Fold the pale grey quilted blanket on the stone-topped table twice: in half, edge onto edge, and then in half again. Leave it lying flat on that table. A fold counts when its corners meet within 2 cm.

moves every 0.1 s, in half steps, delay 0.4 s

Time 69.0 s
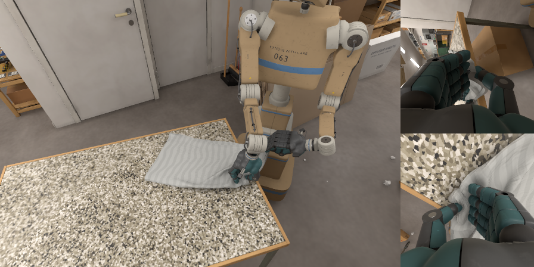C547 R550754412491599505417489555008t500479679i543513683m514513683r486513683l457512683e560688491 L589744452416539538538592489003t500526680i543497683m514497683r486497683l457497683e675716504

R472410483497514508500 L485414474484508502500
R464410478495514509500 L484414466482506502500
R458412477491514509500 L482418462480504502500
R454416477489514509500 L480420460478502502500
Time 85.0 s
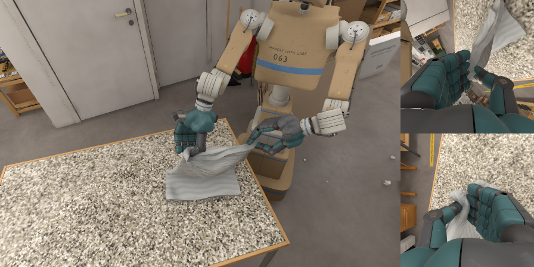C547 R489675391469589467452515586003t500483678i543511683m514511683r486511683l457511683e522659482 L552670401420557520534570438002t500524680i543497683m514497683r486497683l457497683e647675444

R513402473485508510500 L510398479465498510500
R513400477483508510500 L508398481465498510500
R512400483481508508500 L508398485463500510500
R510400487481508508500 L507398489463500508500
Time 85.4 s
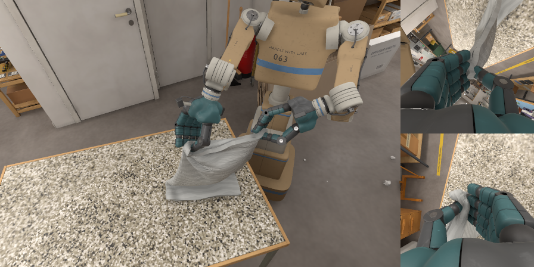C547 R492655383461583461452519586003t500483678i543511683m514511683r486511683l457511683e526647475 L554649394416555504533555423002t500524680i543497683m514497683r486497683l457497683e649667438

R507404493483508508500 L507404493467500508500
R506414497483508506500 L504414496471500509500
R504428500485508504500 L504430498475500507500
R504442502489506505500 L504442502481500506500
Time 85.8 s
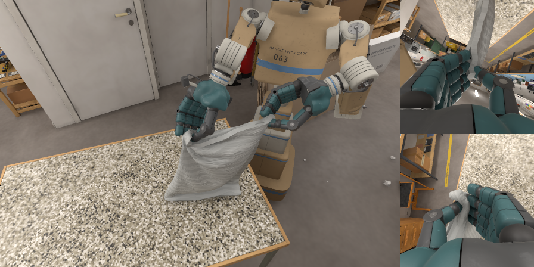C547 R494634377454576453457527586003t500482678i543511683m514511683r486511683l457511683e529636472 L555627389413548489530534411002t500524680i543497683m514497683r486497683l457497683e650657433

R502458502492504503500 L502458502487500505500
R502472502 L502472502492500503500
R502486504498502502500 L502486502496498504500
hold
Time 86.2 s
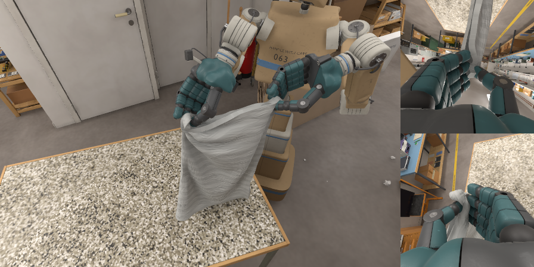C547 R494617376448568449461534585003t500482678i543511683m514511683r486511683l457511683e531628470 L556610388411541480528516406002t500524680i543497683m514497683r486497683l457497683e650650430

L504498504
hold
hold
hold
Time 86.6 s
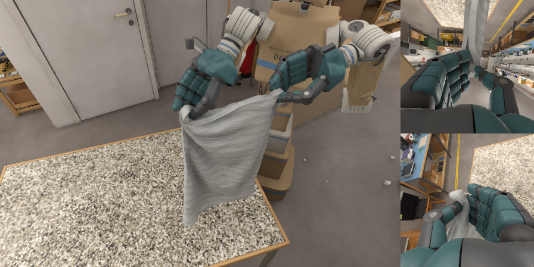C547 R494613375446566448462536585003t500482678i543511683m514511683r486511683l457511683e531626470 L556605387410538478529512405002t500524680i543497683m514497683r486497683l457497683e650649430

L504496504
R503496506 L506496505
hold
hold
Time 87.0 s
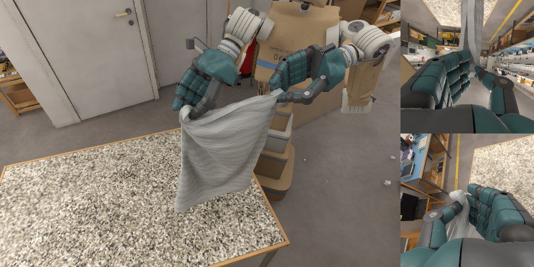C547 R494613375446566448462536585003t500482678i543511683m514511683r486511683l457511683e531626470 L556605388410538478529512405002t500524680i543497683m514497683r486497683l457497683e650650430

hold
hold
hold
hold
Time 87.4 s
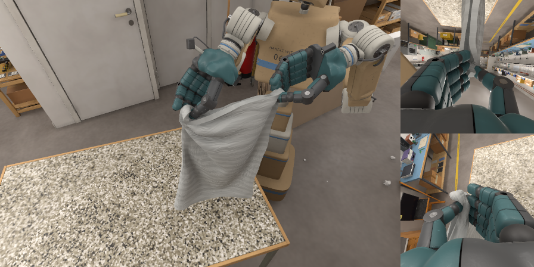C547 R494613376446566448462536585003t500482678i543511683m514511683r486511683l457511683e531627470 L556605388410538478529512405002t500525680i543497683m514497683r486497683l457497683e650650430

hold
hold
hold
hold
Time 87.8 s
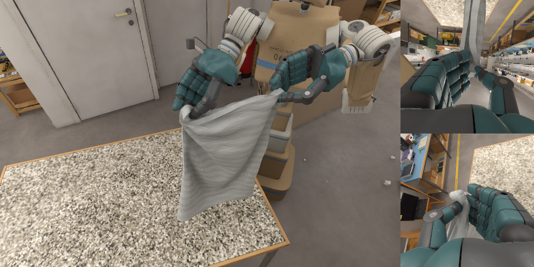C547 R494613376446566448462536585003t500482678i543511683m514511683r486511683l457511683e531627470 L556605388410538478529512405002t500525680i543497683m514497683r486497683l457497683e650650430

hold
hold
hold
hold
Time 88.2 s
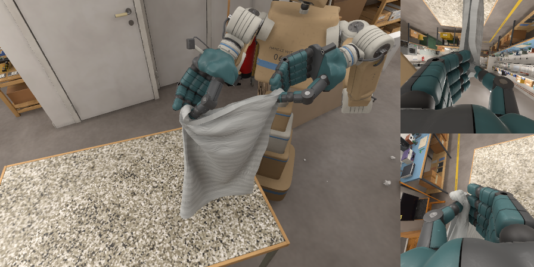C547 R494613376446566448462536585003t500482678i543511683m514511683r486511683l457511683e531627470 L556605388410538478529512405002t500525680i543497683m514497683r486497683l457497683e650650430

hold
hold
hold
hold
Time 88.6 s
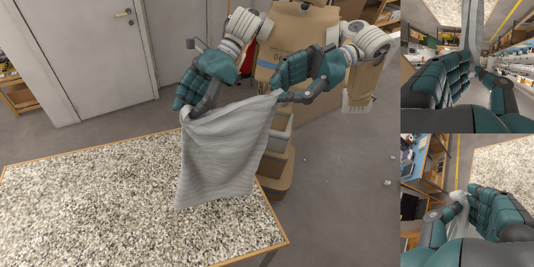C547 R494613376446566448462536585003t500482678i543511683m514511683r486511683l457511683e531627470 L556605388410538478529512405002t500525680i543497683m514497683r486497683l457497683e650650430

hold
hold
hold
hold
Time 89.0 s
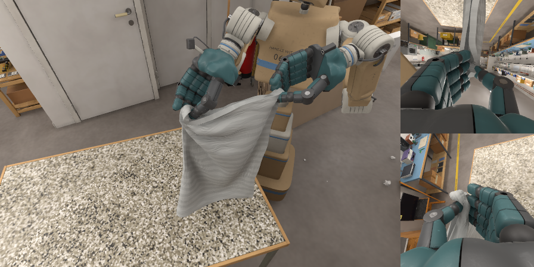C547 R494613376446566448462536585003t500482678i543511683m514511683r486511683l457511683e531627470 L556605388410538478529512405002t500525680i543497683m514497683r486497683l457497683e650650430

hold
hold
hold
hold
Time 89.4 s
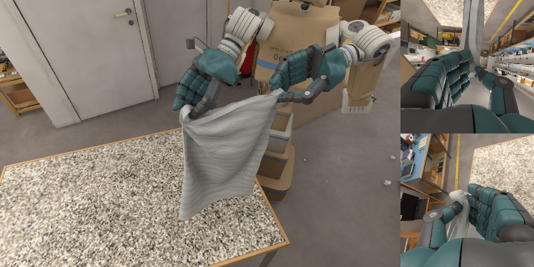C547 R494613376446566448462536585003t500482678i543511683m514511683r486511683l457511683e531627470 L556605388410538478529512405002t500525680i543497683m514497683r486497683l457497683e650650430

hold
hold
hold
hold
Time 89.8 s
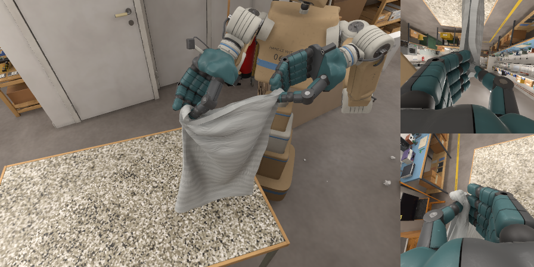C547 R494613376446566448462536585003t500482678i543511683m514511683r486511683l457511683e531627470 L556605388410538478529512405002t500525680i543497683m514497683r486497683l457497683e650650430

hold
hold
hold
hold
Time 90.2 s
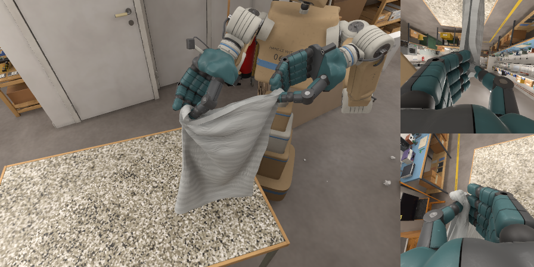C547 R494613376446566448462536585003t500482678i543511683m514511683r486511683l457511683e531627470 L556605388410538478529512405002t500525680i543497683m514497683r486497683l457497683e650650430

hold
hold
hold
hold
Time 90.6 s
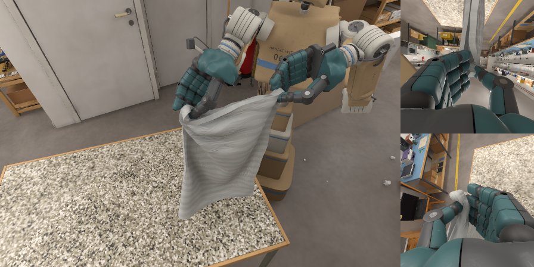C547 R494613376446566448462536585003t500482678i543511683m514511683r486511683l457511683e531627470 L556605388410538478529512405002t500525680i543497683m514497683r486497683l457497683e650650430

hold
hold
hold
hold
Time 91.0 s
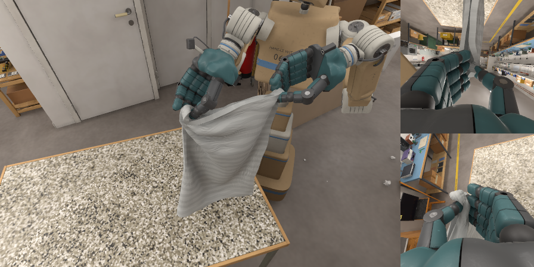C547 R494613376446566448462536585003t500482678i543511683m514511683r486511683l457511683e531627470 L556605388410538478529512405002t500525680i543497683m514497683r486497683l457497683e650650430

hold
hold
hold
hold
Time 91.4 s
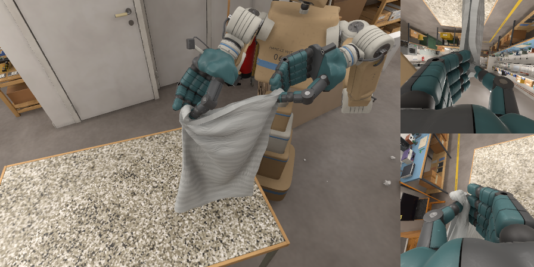C547 R494613376446566448462536585003t500482678i543511683m514511683r486511683l457511683e531627470 L556605388410538478529512405002t500525680i543497683m514497683r486497683l457497683e650650430

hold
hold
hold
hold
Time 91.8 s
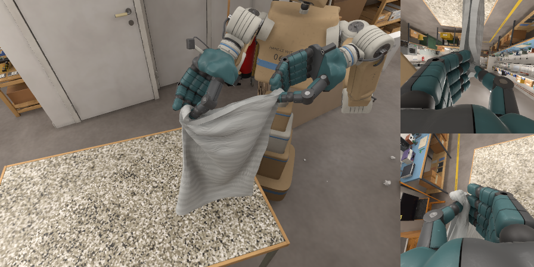C547 R494613376446566448462536585003t500482678i543511683m514511683r486511683l457511683e531627470 L556605388410538478529512405002t500525680i543497683m514497683r486497683l457497683e650650430

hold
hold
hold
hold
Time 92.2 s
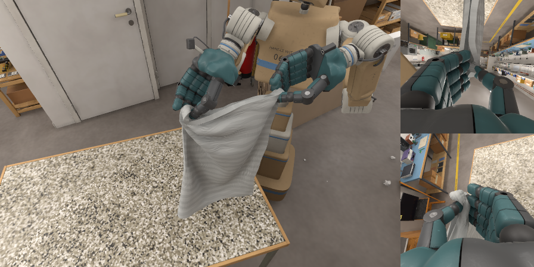C547 R494613376446566448462536585003t500482678i543511683m514511683r486511683l457511683e531627470 L556605388410538478529512405002t500525680i543497683m514497683r486497683l457497683e650650430

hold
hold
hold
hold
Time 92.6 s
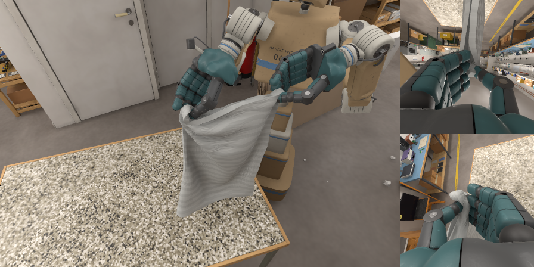C547 R494613376446566448462536585003t500482678i543511683m514511683r486511683l457511683e531627470 L556605388410538478529512405002t500525680i543497683m514497683r486497683l457497683e650650430

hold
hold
R492510503494496495500 L496510502502502496500
R484526502487492490500 L488526501509506495500
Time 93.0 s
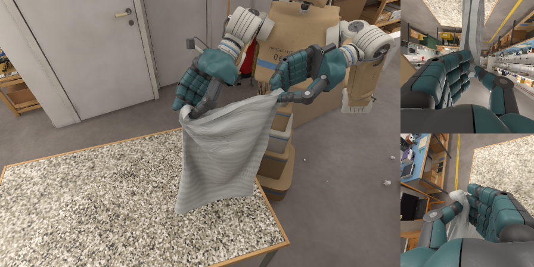C547 R494613376446566448462536585003t500482678i543511683m514511683r486511683l457511683e531627470 L556605388410538478529512405002t500525680i543497683m514497683r486497683l457497683e650650430

R481542512486490484500 L485540508513510491500
R487550527488488481500 L488546521513514487500
R488550549494490481500 L491548543514520485500t500495499i500502499m500502499r500502499l500502499
R488550567500494482500 L491548561516524486500i500503499m500503499r500503499l500503499
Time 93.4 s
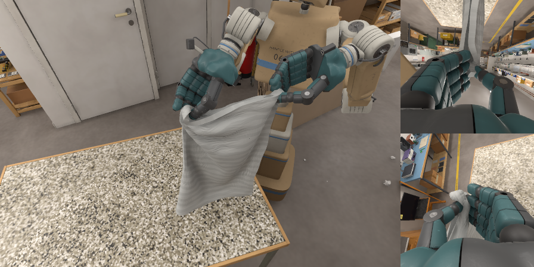C547 R494615376449566445461539583003t500482678i543511683m514511683r486511683l457511683e528631472 L556607387411540479528513405002t500524680i543497683m514497683r486497683l457497683e649650430

R488548575506494485500 L490546569516528486500t500493498
R488548575508496487500 L490546571517530488500t500493498i500504499m500504499r500504499l500504499
R488548573507496489500 L490550569519528488500t500492497i500504498m500504498r500504498l500504498
R488550571507496491500 L491552565519528488500t500491497
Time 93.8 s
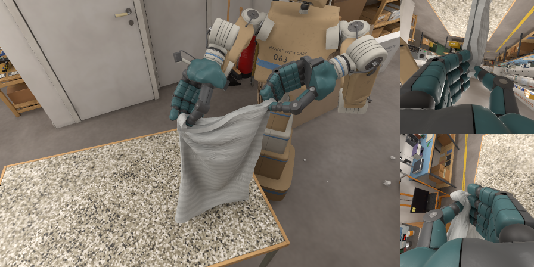C547 R491625380461567437461550577003t500482678i543511683m514511683r486511683l457511683e519642478 L553617392413548493519520404001t500524680i543497683m514497683r486497683l457497683e647651431

R488550573507496493500 L489552565521528490500
R488552573509498495500 L489552565523528493500
R490550573509498495500 L491552565523528494500
R490548571510498497500 L491548565523526494500
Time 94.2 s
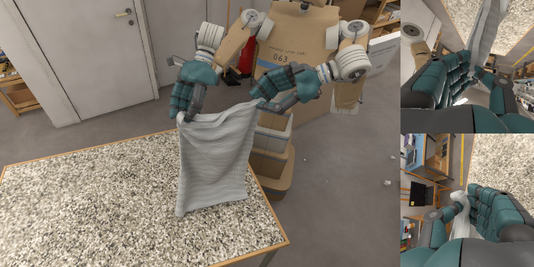C547 R487638398470573438463551578003t500482678i543511683m514511683r486511683l457511683e505654492 L549630409420556520500534406001t500524679i543497683m514497683r486497683l457497683e641655435

R490544571512498499500 L491546565525524495500
R490542571512498499500 L491544565527524497500
R490542569514498500500 L491546563528524499500
R488546567516498500500 L491550561528522499500
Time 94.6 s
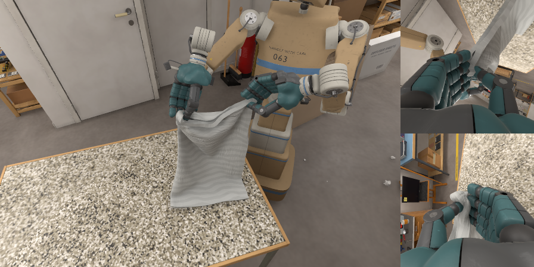C547 R485648412474577441463549579003t500482678i543511683m514511683r486511683l457511683e498660503 L547641422428555543485547413000t500523679i543497683m514497683r486497683l457497683e637660439

R492558557519500496500 L492560551531516495500
R495570548519502492500 L495572542533510494500
R496580538519502490500 L498584532533506492500
R496586532519502488500 L501588526531502489500
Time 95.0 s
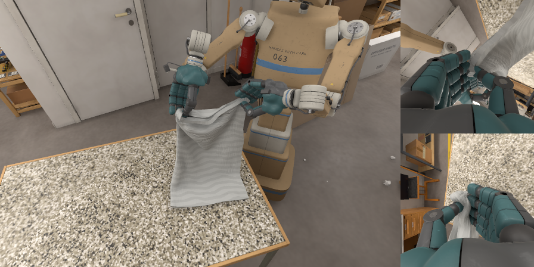C547 R482660428475582449462540583003t500482678i543511683m514511683r486511683l457511683e489665520 L543653438441544568470566431000t500523679i543497683m514497683r486497683l457497683e630668447

R499590526520502486500 L502590522530498487500
R500590522518504486500 L504590517526492485500
R503592510516504484500 L508590505520488482500
R506592501516506484500 L509590491514486481500
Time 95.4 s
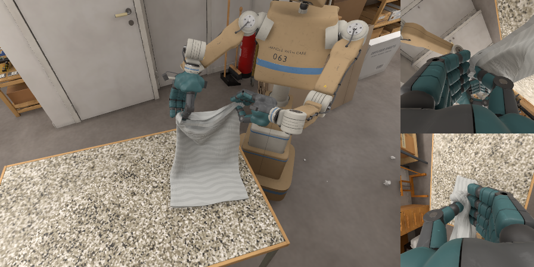C547 R480677438479590461465531588003t500483678i543511683m514511683r486511683l457511683e490672528 L542670447448528581469582452000t500523679i543497683m514497683r486497683l457497683e629676455

R509594495516506486500 L510590483510482479500
R509592489515506488500 L512588481506480479500
R510588479513506487500 L515582472500480478500
R514584467509506491500 L517576458498478478500
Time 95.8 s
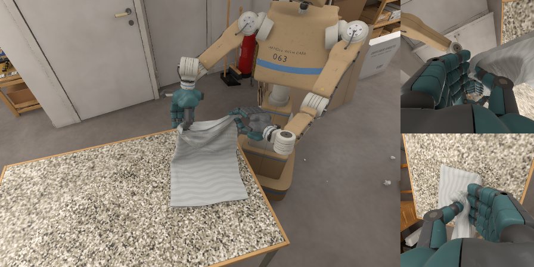C547 R479698441490596473470523593003t500483678i543511683m514511683r486511683l457511683e495680528 L542691449446519582482593467000t500523679i543497683m514497683r486497683l457497683e632683459

R519580458507506495500 L518570448496474477500
R521576452504506496500 L518568446494472479500
R519568454502504500500t500504499 L518560448492474481500
R517562460502502504500 L517554456492478483500
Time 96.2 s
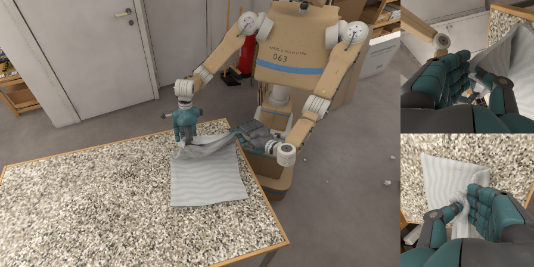C547 R481719438500599485477515596002t500483678i543511683m514511683r486511683l457511683e504685521 L544711443438525574502595470000t500523679i543497683m514497683r486497683l457497683e636687460

R516548468501500506500 L514542465493482487500
R513536473499500506500 L511534471495484489500
R508524483 L508520481497488492500
R505514491500500504500 L507512491496492496500t500494498i500503499m500503499r500503499l500503499
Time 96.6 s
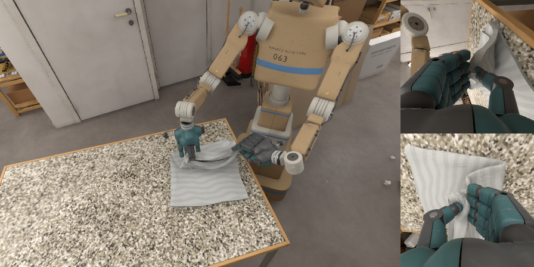C547 R485737428502599489480511597002t500483678i543511683m514511683r486511683l457511683e513687511 L547726430430537561522592469000t500523679i543497683m514497683r486497683l457497683e641688458

R505502494 L504502496t500495499
L504498500t500498500i500501500m500501500r500501500l500501500
L504494502500500498500
hold
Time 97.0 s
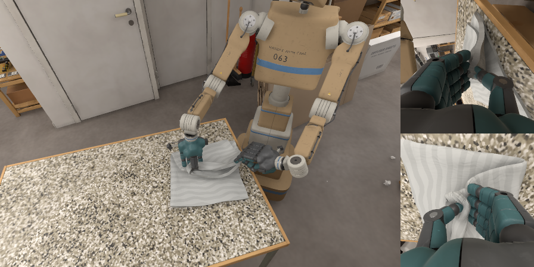C547 R487746422499599490480510597002t500483678i543511683m514511683r486511683l457511683e517687507 L548734424427544552532590469000t500523679i543497683m514497683r486497683l457497683e642689458

Li500502499m500502499r500502499l500502499
hold
hold
hold
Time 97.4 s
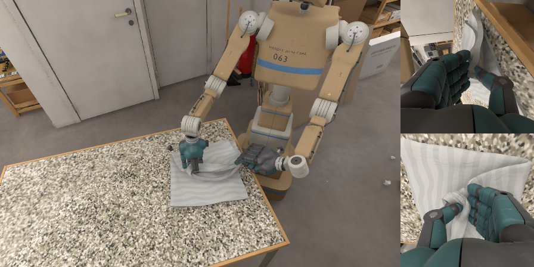C547 R487746422498599490479510597002t500483678i543511683m514511683r486511683l457511683e518687506 L548735423427545551533589469001t500524680i543497684m514497684r486497684l457497684e642689458

R502496500
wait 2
R504494502
hold
R502500502502500498500
R502512502506500497500
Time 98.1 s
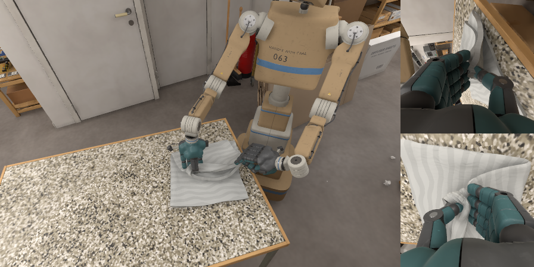C547 R487746421498599490479510597002t500483678i543511683m514511683r486511683l457511683e518687506 L548735423427545551533589469001t500524680i543497684m514497684r486497684l457497684e642689458

R502518500506500497500
R504518500506500499500
R504512502506500499500
R504504504
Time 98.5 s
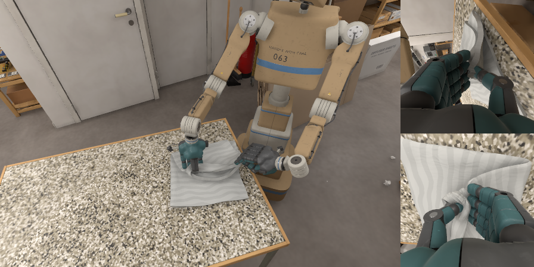C547 R487747421499600491479508597002t500483678i543511683m514511683r486511683l457511683e518686506 L548735423427545551533589469001t500524680i543497684m514497684r486497684l457497684e642689458

hold
hold
hold
hold
